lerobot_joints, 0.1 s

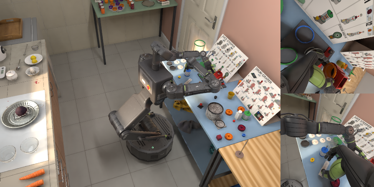R joints 103 32 -83 125 -101 70 -106, 369 22 170, -15 21 -97, 88 47 -4, 35, tips 15 21 124, 23 72 125, 6 72 125, -10 40 66, -21 39 60. L joints 75 5 -62 44 106 -65 92, 618 -115 115, -20 -98 -2, -37 6 93, 50, tips 14 -15 124, 24 -79 126, 6 -80 125, -10 -43 56, -22 -42 51. Torso joints 263. Base. Camera -804 -1212 1569, 34 60 -72, 87 -49 0
{"right_j1.pos": 102.9, "right_j2.pos": 32.4, "right_j3.pos": -82.6, "right_j4.pos": 124.7, "right_j5.pos": -100.7, "right_j6.pos": 69.7, "right_j7.pos": -105.6, "right_grip.pos": 37, "right_thumb_x.pos": 15.0, "right_thumb_y.pos": 21.3, "right_thumb_z.pos": 124.1, "right_index_x.pos": 23.4, "right_index_y.pos": 71.5, "right_index_z.pos": 125.0, "right_middle_x.pos": 5.9, "right_middle_y.pos": 71.7, "right_middle_z.pos": 125.3, "right_ring_x.pos": -9.6, "right_ring_y.pos": 40.4, "right_ring_z.pos": 66.0, "right_little_x.pos": -21.1, "right_little_y.pos": 39.3, "right_little_z.pos": 59.7, "left_j1.pos": 75.1, "left_j2.pos": 5.2, "left_j3.pos": -62.1, "left_j4.pos": 44.0, "left_j5.pos": 106.5, "left_j6.pos": -64.5, "left_j7.pos": 92.1, "left_grip.pos": 52, "left_thumb_x.pos": 14.4, "left_thumb_y.pos": -14.7, "left_thumb_z.pos": 124.1, "left_index_x.pos": 23.6, "left_index_y.pos": -79.0, "left_index_z.pos": 125.6, "left_middle_x.pos": 6.4, "left_middle_y.pos": -80.0, "left_middle_z.pos": 125.2, "left_ring_x.pos": -10.0, "left_ring_y.pos": -43.2, "left_ring_z.pos": 55.6, "left_little_x.pos": -22.0, "left_little_y.pos": -42.1, "left_little_z.pos": 50.9, "t1.pos": 263.3, "forward.pos": 0.0, "left.pos": 0.0, "turn_left.pos": 0.0}

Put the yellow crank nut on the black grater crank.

{"right_j1.pos": 105.4, "right_j2.pos": 24.6, "right_j3.pos": -85.3, "right_j4.pos": 124.2, "right_j5.pos": -104.1, "right_j6.pos": 71.5, "right_j7.pos": -105.9, "right_grip.pos": 37, "right_thumb_x.pos": 15.2, "right_thumb_y.pos": 21.0, "right_thumb_z.pos": 124.0, "right_index_x.pos": 23.4, "right_index_y.pos": 71.5, "right_index_z.pos": 125.0, "right_middle_x.pos": 5.9, "right_middle_y.pos": 71.7, "right_middle_z.pos": 125.3, "right_ring_x.pos": -9.6, "right_ring_y.pos": 40.3, "right_ring_z.pos": 66.2, "right_little_x.pos": -21.0, "right_little_y.pos": 39.1, "right_little_z.pos": 59.3, "left_j1.pos": 75.0, "left_j2.pos": 5.2, "left_j3.pos": -62.1, "left_j4.pos": 44.1, "left_j5.pos": 106.5, "left_j6.pos": -64.4, "left_j7.pos": 92.1, "left_grip.pos": 37, "left_thumb_x.pos": 18.4, "left_thumb_y.pos": -50.7, "left_thumb_z.pos": 114.1, "left_index_x.pos": 21.6, "left_index_y.pos": -59.9, "left_index_z.pos": 122.2, "left_middle_x.pos": 6.0, "left_middle_y.pos": -61.7, "left_middle_z.pos": 120.0, "left_ring_x.pos": -10.3, "left_ring_y.pos": -42.6, "left_ring_z.pos": 55.7, "left_little_x.pos": -21.5, "left_little_y.pos": -41.6, "left_little_z.pos": 51.3, "t1.pos": 264.0, "forward.pos": -0.1, "left.pos": 0.0, "turn_left.pos": 0.0}
